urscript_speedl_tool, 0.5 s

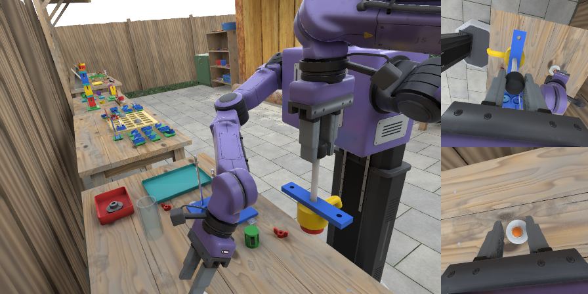R -102 452 352, -49 83 -28, -49 0 87, 39. L 150 199 395, 0 100 0, -87 0 -50, 31. Base. Camera 525, -4 41 91, 100 10 0

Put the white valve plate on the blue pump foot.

speedl(in_tool([-0.043, 0.000, 0.063, 0.00, 0.00, 0.00]), a=5) # right
rq_move(150) # right
speedl(in_tool([0.000, 0.000, 0.000, 0.00, 0.00, 0.00]), a=5) # left
rq_move(255) # left
set_base([0.000, 0.000, 0.000])
